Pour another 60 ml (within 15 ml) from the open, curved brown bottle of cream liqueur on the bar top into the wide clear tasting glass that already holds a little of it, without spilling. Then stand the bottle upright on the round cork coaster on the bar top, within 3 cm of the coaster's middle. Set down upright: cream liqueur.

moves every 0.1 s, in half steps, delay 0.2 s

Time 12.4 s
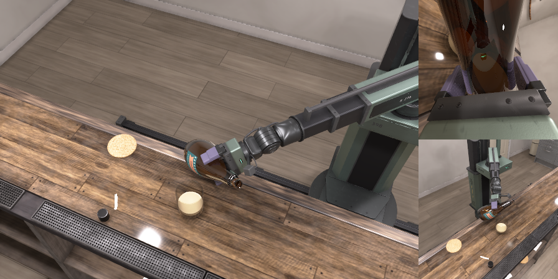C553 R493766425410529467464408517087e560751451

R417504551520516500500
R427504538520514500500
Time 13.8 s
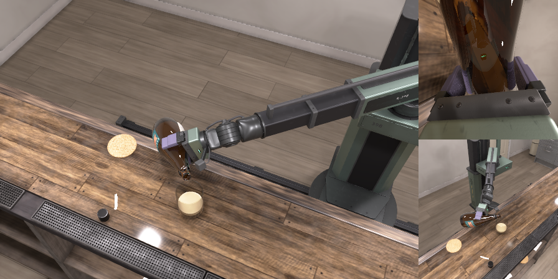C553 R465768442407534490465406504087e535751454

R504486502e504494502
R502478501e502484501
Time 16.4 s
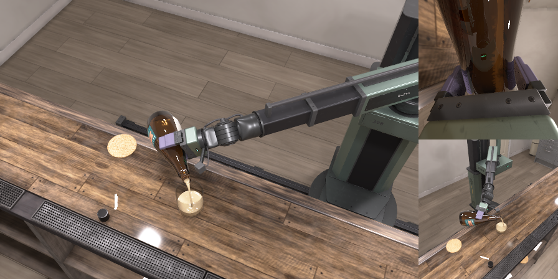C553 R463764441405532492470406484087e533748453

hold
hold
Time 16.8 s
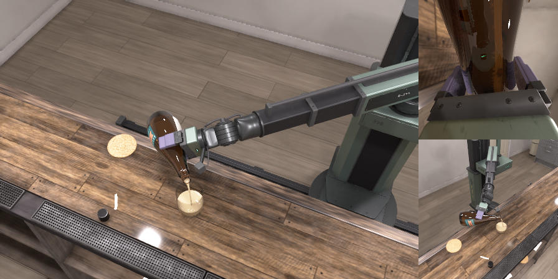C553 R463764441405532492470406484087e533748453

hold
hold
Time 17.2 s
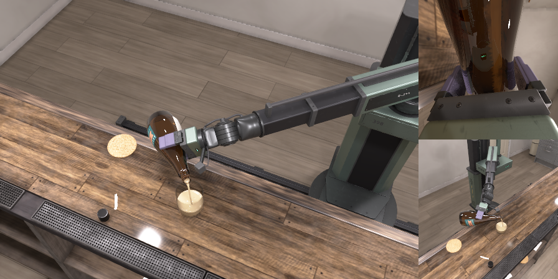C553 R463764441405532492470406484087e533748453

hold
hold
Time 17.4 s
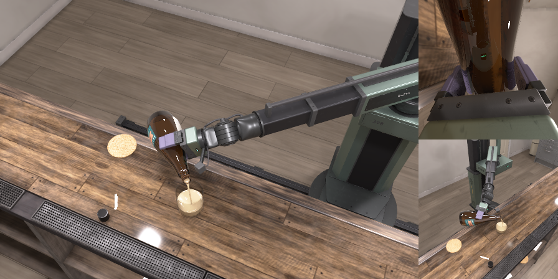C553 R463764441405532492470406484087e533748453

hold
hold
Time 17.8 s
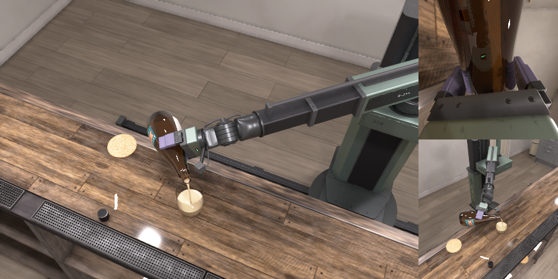C553 R463764441405532492470406484087e533748453

hold
hold
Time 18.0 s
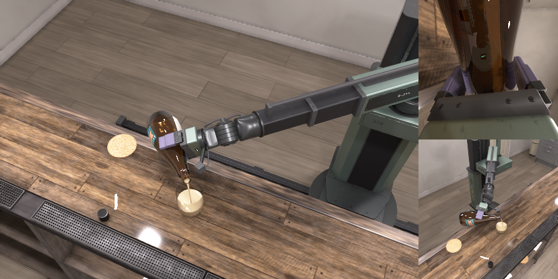C553 R463764441405532492470406484087e533748453

hold
hold
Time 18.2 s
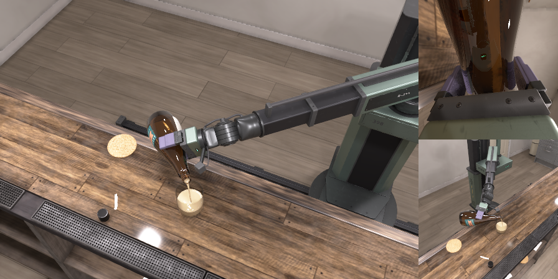C553 R463764441405532492470406484087e533748453

R506502502499502497500
R508508501496504494500
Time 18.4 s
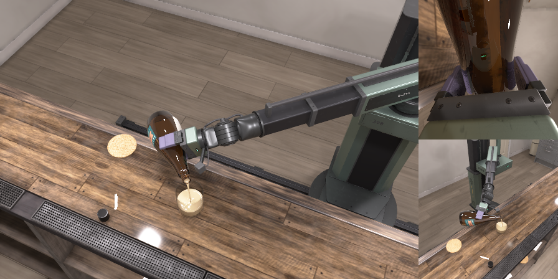C553 R463764441405532492470406484087e533748453

R513510501492504492500
R514512502489506491500
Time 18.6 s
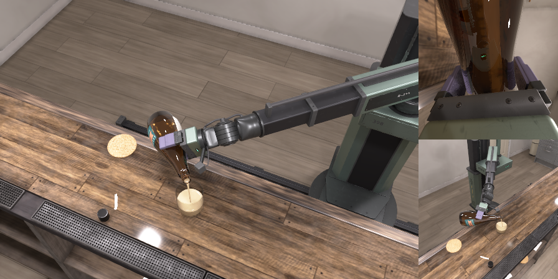C553 R463764441406533492469406485087e533748453

R514510502487508490500
R513508499488508493500
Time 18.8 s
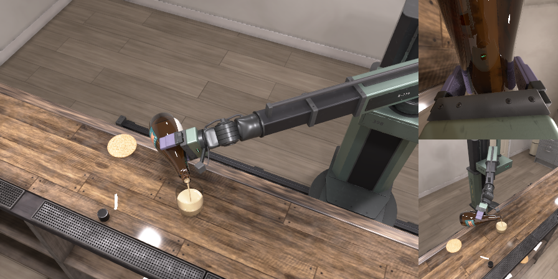C553 R464765441407535493466407488087e534748453

R509504499491506496500
R501502503494504499500
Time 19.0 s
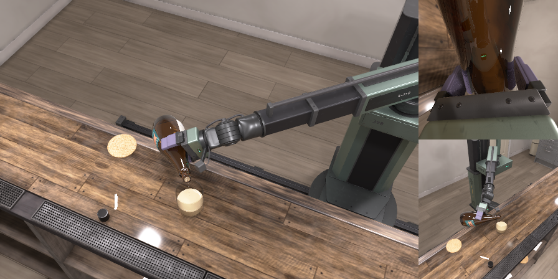C553 R466767441408539493461408497087e534748453

R489498506493502501500
R480494507493504501500
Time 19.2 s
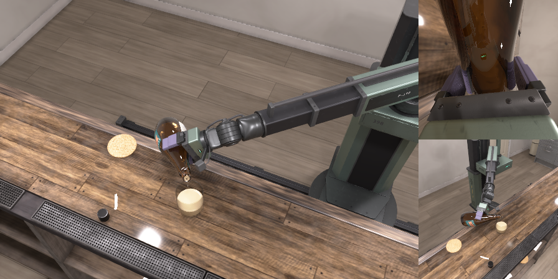C553 R466768441409541493458409503087e535748453

R469492506492504503500
R460490507491504505500
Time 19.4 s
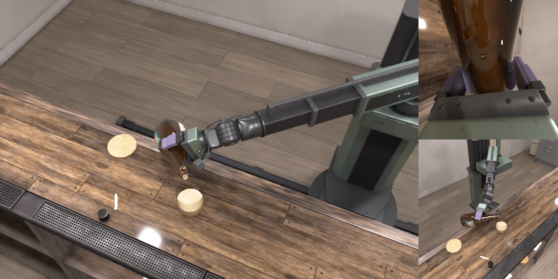C553 R465768442409541492458409507087e533748454

R446492505488506503500
R433490499486506503500
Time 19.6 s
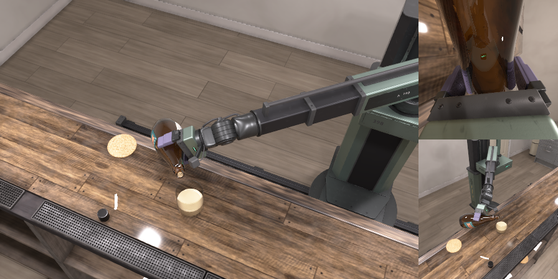C553 R462768442409540492459410512087e530748454

R416488497483504504500
R406486501478506506500
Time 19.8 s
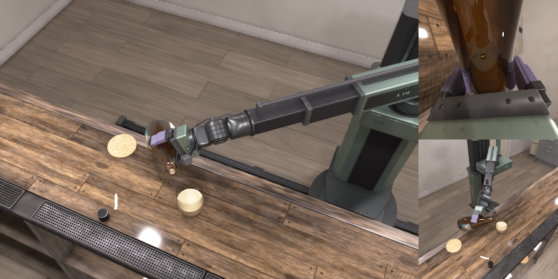C553 R456767443408539492460410518087e524748454

R399488502476506505500
R401492503475506502500
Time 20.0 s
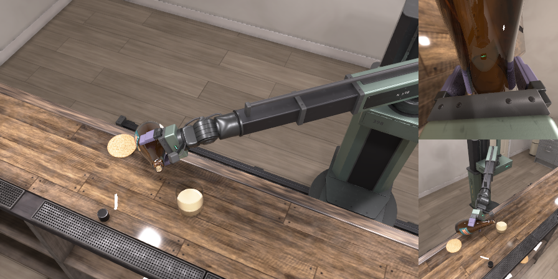C553 R446766442408538490461412526087e515748454

R417498506476506496500
R439504511476506494500
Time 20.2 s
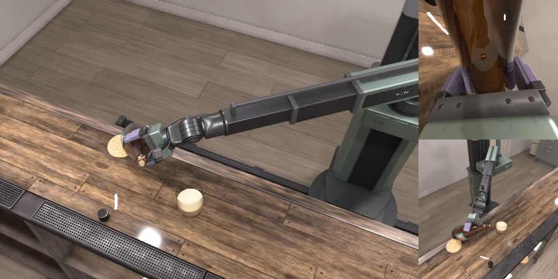C553 R438765442407536488462414534087e504748455

R470498520476506496500
R494490524476506500500
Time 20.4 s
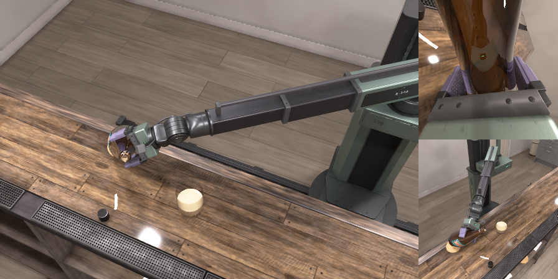C553 R425765442408535486462420547086e494748456

R505486528475504502500
R504486530473504502500
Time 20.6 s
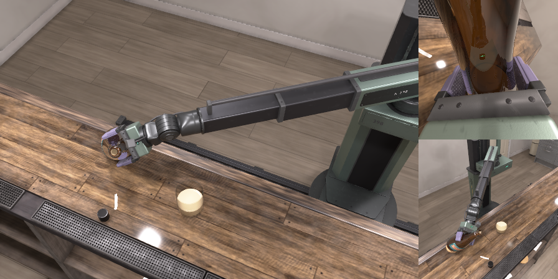C553 R420766444408536484461426556086e490748458

R502488531471502501500
R502488531472502499500
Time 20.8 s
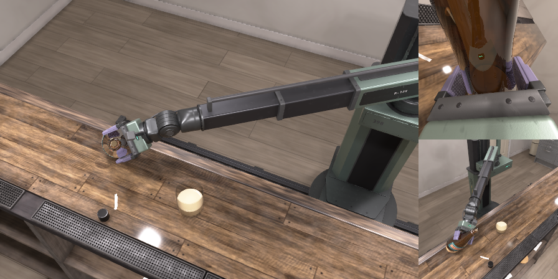C553 R420764447408534481463433564086e490748461

R499492532473502497490
R495496531474500495500
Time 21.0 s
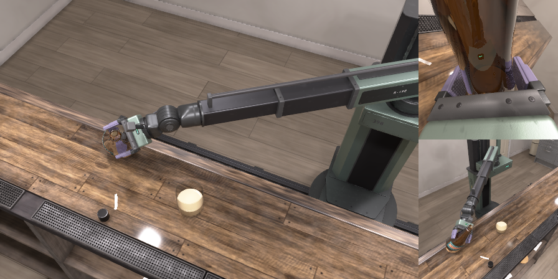C553 R420763449407532479463439570085e490748465

R494498530476500494500
R493500527479502493500
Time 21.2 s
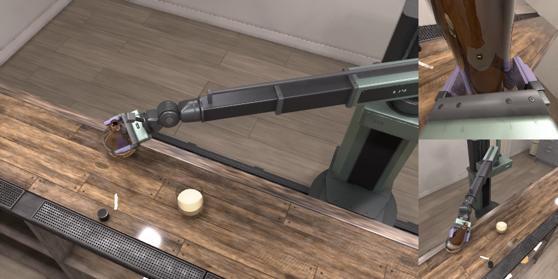C553 R420762453408529475463451579084e490748470

R495502522483502493500
R495502517487500494500
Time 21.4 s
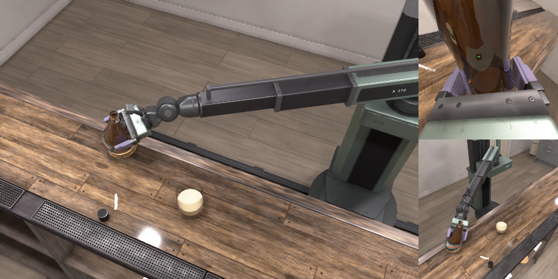C553 R419762456408529472462459583084e489748474

R497502512491500496500
R499502508497500497500
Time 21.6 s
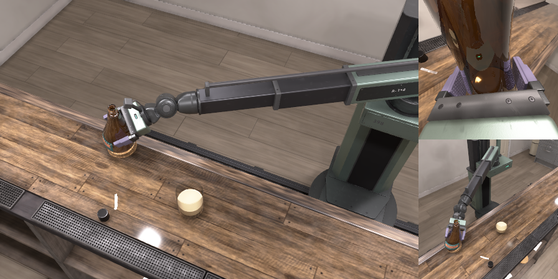C553 R419762459409529470461469587084e488748477

R498502504501498498500
hold
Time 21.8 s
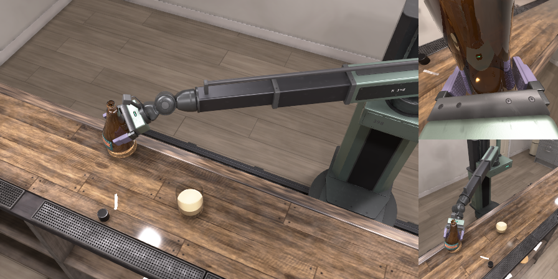C553 R418762460410529469461474588084e487748479

R502502501
hold
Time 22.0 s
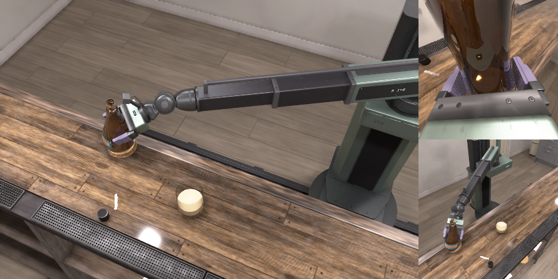C553 R418762461410529468461475589084e486748479

R500496500504500502500
hold
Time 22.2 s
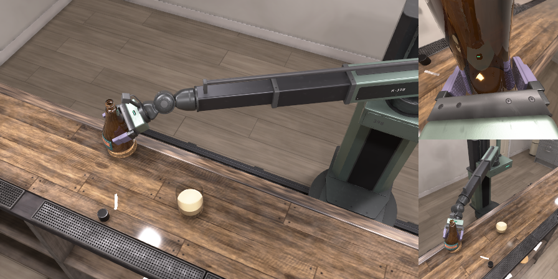C553 R418762461410529468460476589084e486748480

hold
hold
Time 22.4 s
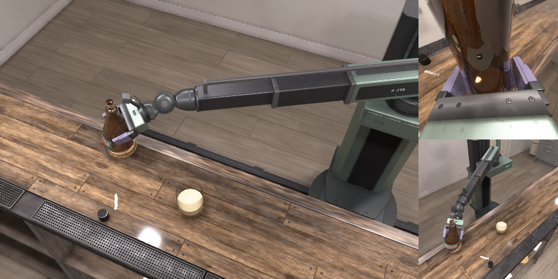C553 R417762461410529468460476589084e486747479

hold
R502494501504500502500
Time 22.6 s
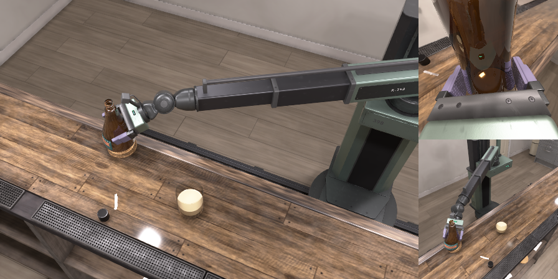C553 R417762461410529468460475588083e486747479

hold
R502496501502500501490
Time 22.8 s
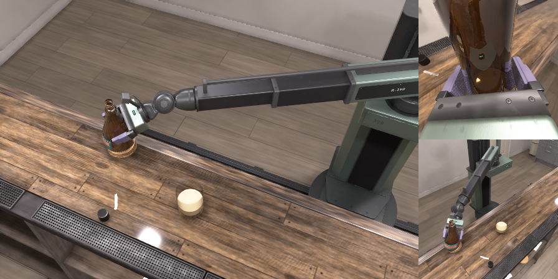C553 R417762461410529468460475588083e486747479

hold
hold
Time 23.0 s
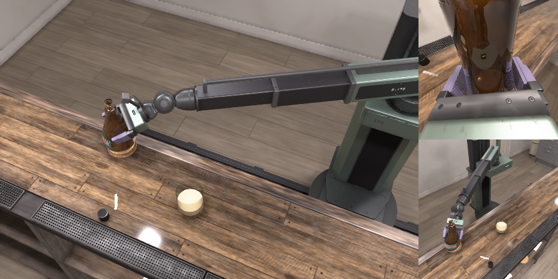C553 R417761461410529468461474588082e486747479

R502504501498500499513
hold
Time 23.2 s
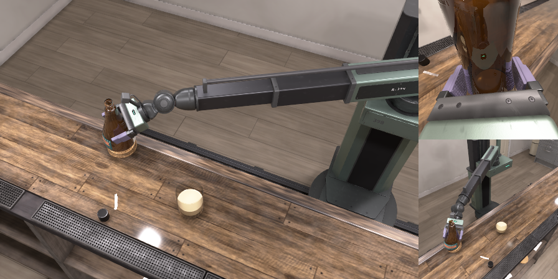C553 R417761461410529468461474588081e486747479

hold
hold
